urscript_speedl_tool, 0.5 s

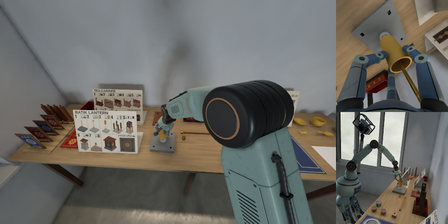R -27 576 486, -16 93 34, -36 -37 86, 48, tips 0 -21 147, 34 16 154, -33 17 153. Base. Head 3 41. Camera 1551, 0 66 75, 100 0 0

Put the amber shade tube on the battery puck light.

speedl(in_tool([-0.001, -0.005, 0.017, -0.01, 0.01, 0.02]), a=5)
rq_move(195)
set_thumb([0.000, 0.000, 0.000])
set_index([0.000, 0.000, 0.000])
set_middle([0.000, 0.000, 0.000])
set_base([0.000, 0.000, 0.000])
set_head([0.00, 0.00])
